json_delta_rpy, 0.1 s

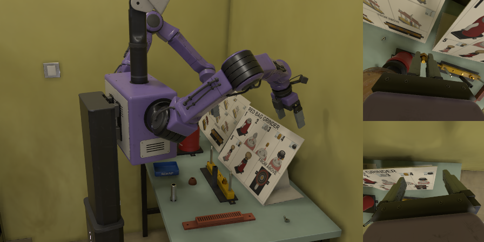R 568 -230 334, 44 1 -90, 3 -100 0, 94. L 498 211 220, 26 1 -97, -4 -100 -2, 18. Base. Camera -346 -1210 814, 40 84 -36, 91 -42 1

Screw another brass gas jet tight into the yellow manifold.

{"left": {"position": {"x": -8.8, "y": -21.3, "z": -5.3}, "rotation": {"roll": -0.2, "pitch": 1.1, "yaw": -2.1}, "grip": 0.00}}
